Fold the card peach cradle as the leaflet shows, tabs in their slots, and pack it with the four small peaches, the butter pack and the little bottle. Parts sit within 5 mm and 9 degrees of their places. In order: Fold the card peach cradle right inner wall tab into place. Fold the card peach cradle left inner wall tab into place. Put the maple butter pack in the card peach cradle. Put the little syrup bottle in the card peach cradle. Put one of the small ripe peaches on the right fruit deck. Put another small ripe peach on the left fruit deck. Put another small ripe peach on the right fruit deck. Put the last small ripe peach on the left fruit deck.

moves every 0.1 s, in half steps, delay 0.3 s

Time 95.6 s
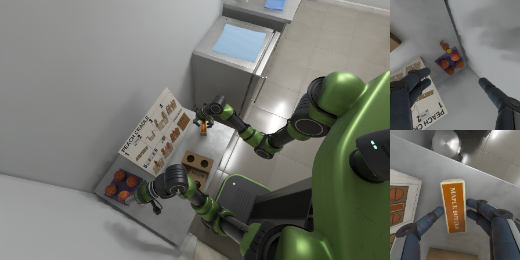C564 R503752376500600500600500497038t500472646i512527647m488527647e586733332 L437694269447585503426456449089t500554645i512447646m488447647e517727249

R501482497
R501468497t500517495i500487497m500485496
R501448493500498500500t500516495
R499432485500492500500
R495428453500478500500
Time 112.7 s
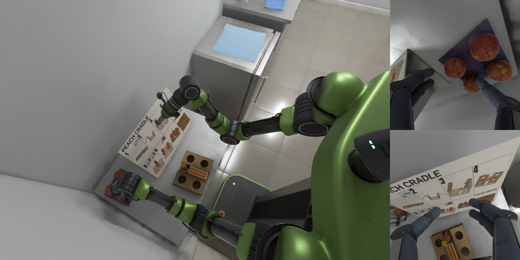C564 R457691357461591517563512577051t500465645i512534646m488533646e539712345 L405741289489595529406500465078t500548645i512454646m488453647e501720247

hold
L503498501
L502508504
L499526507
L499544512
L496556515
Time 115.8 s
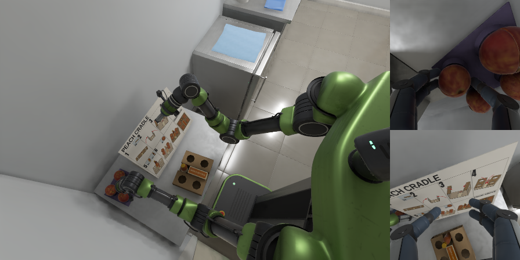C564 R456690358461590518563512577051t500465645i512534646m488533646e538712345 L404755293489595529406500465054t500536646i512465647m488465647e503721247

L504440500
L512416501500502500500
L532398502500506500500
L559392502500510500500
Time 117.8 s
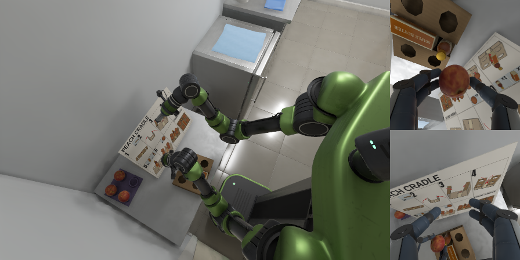C564 R457690358461590518563512577051t500465645i512534646m488533646e538712345 L466727315499595530400499500049t500533645i512467646m488467646e529730248

L521540507
L508524503
hold
L502502499
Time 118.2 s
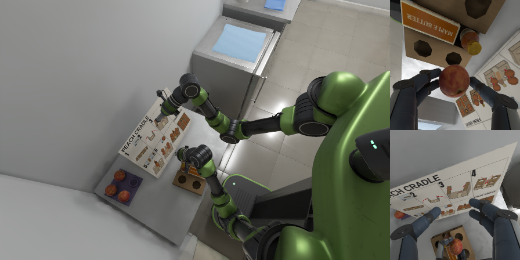C564 R457690358461590518563512577051t500465645i512534646m488533646e538711345 L483736324502595531400499510049t500533645i512467646m488467646e536732243

hold
hold
hold
L501516497
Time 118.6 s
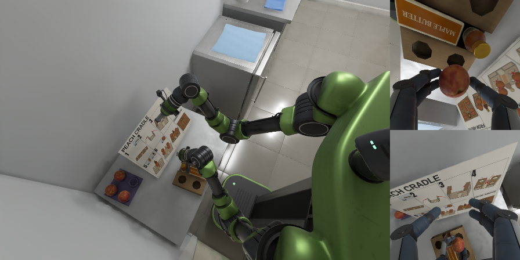C564 R456690358461590518563512577051t500465645i512534646m488533646e538711345 L484739324503595531401500510049t500533645i512467646m488467646e537732242

L500534496
L500548496
L500548496
L501540497
L502528499
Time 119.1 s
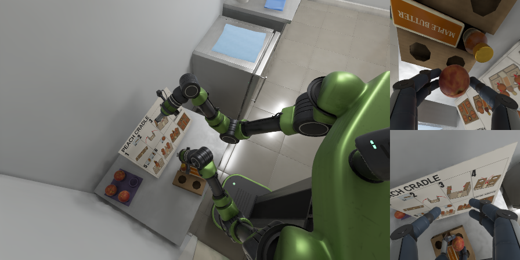C564 R456690358461590518563512577051t500465645i512534646m488533646e538711345 L484743324503595531401500510049t500533645i512467646m488467646e537732240

L502518499
hold
hold
hold
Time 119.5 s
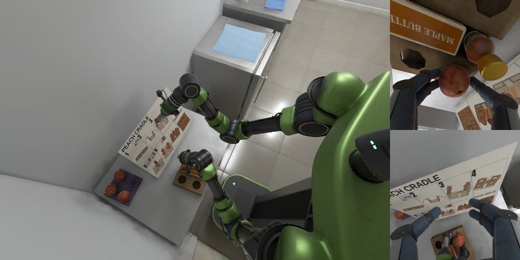C564 R456690358461590518563512577051t500465645i512534646m488533646e538711345 L484749324503595531401500510049t500533645i512467646m488467646e539733237

hold
L502500499t500496500i500504500m500503500
Lt500499500i500500501m500500501
Lt500501500i500498500m500498500
Lt500503500i500497500m500497500
Lt500504500i500496500m500496500
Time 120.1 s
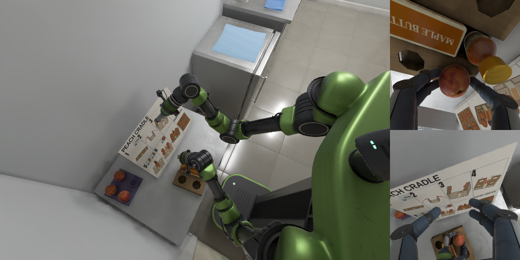C564 R456690358461590518563512577051t500465645i512534646m488533646e538711345 L484750324503595531401500510049t500534645i512467646m488467646e540733237

Lt500507500i500493500m500493500
hold
hold
hold
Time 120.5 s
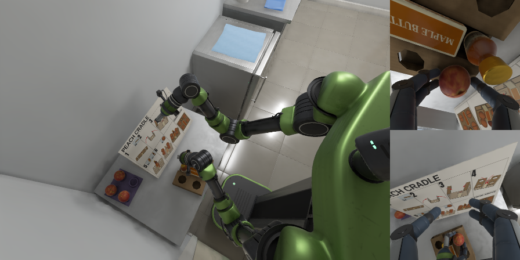C564 R456690358461590518563512577051t500465645i512534646m488533646e538711345 L484750324503595531401500510055t500537645i512464647m488464647e540733237

hold
L501488497
L500470496
L496442487
L487414478497498499500
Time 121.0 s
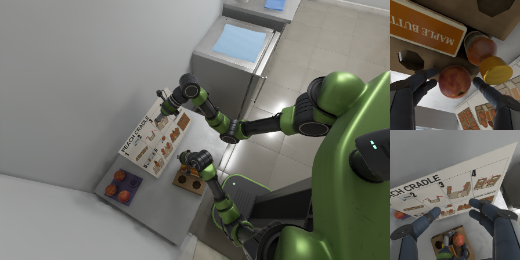C564 R456690358461590518563512577051t500465645i512534646m488533646e538711345 L484750324503595531401500510066t500542645i512459647m488459647e540733237

L464406464495494498500
L432418449492490497500
L404440436489486496500
L385462429487484495500
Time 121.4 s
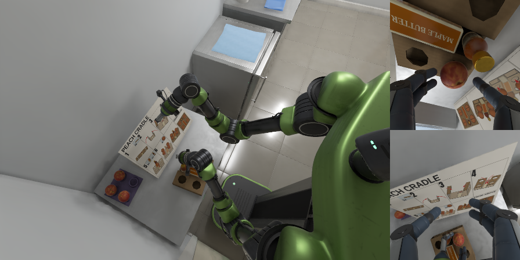C564 R457690358461590518563512577051t500465645i512534646m488533646e538711345 L483743322503595531400500510067t500542645i512459647m488459647e538732239

L375478428485482496500
L373488427485482496500
L371494428486480498500
L371498428484480499500
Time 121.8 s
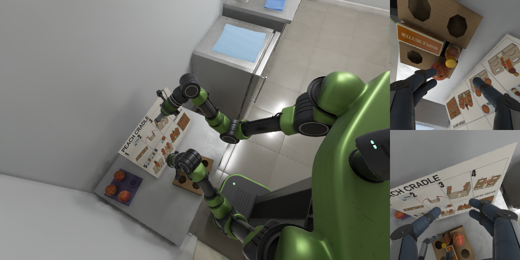C564 R456690358461590518563512577051t500465645i512534646m488533646e538711345 L470732313503596526400502503067t500542645i512459647m488459647e530730246

L369502428485480501500
L368502431485480501500
L368504431487480500500
L369504433487480500500
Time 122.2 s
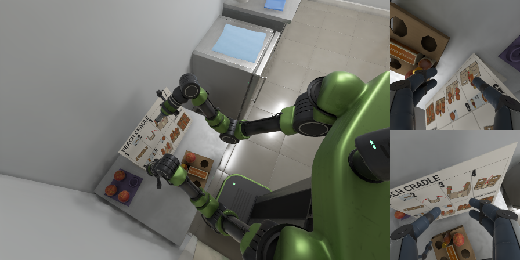C564 R456690358461590518563512577051t500465645i512534646m488533646e538712345 L451731303503598520400504494067t500542645i512459647m488459647e518727249

L369506433486480503500
L369508433486480503500
L370512435486480503500
L371516437487480504500
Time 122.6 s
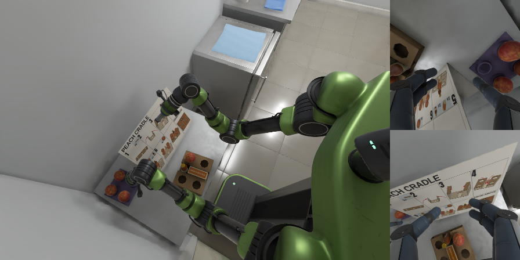C564 R456690358461590518563512577051t500465645i512534646m488533646e538712345 L427731290502599511402504481067t500542645i512459647m488459647e506722250

L391526446488484503500
L425536461493488504500
L458538478
L482526491
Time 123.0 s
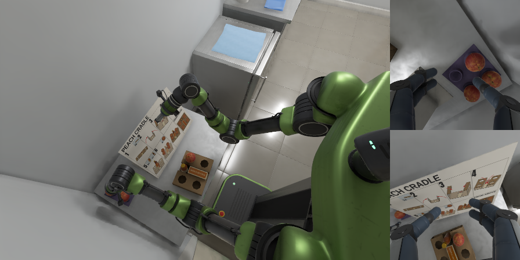C564 R456690358461590518563512577051t500465645i512534646m488533646e538712345 L408733280502600505404503471067t500542645i512459647m488459647e493714251

L496514497
L500504500499500503500
L503502501
hold
